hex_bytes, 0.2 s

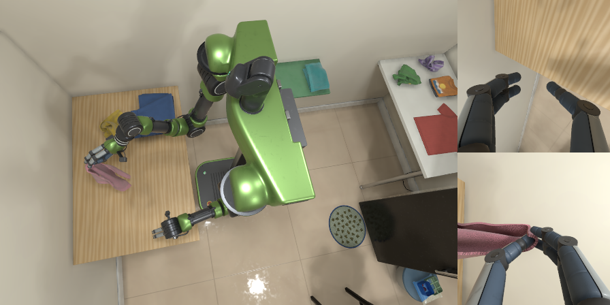R -468 979 236, -78 12 -61, -10 -99 -7, 0, tips 0 -7 145, 12 3 146, -12 4 147. L -228 1312 -37, -59 79 -18, 74 62 25, 41, tips 0 30 146, 12 -29 147, -12 -29 147. Base. Camera 1524, 8 95 29, 100 -9 0

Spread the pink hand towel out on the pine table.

7FF7B080982E7E480BFEF80080080080080080080080080089778D80884D8B16FDA25800800800800800800800800800800800800
